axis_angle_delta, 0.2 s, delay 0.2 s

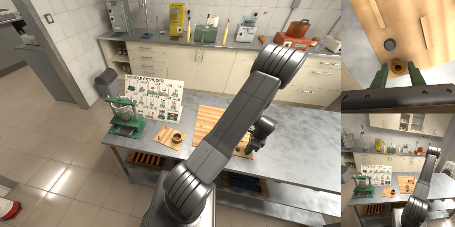R 429 -327 33, 0 0 -100, 96 -28 0, 42. Base. Head 13 45. Camera -89 17 762, 69 16 -71, 23 -97 0

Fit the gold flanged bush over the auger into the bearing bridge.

position: 0.1 0.0 0.0; rotation: 0.70 0.71 0.00 0.1; gripper: 0.0
base: 0.0 0.0 0.0
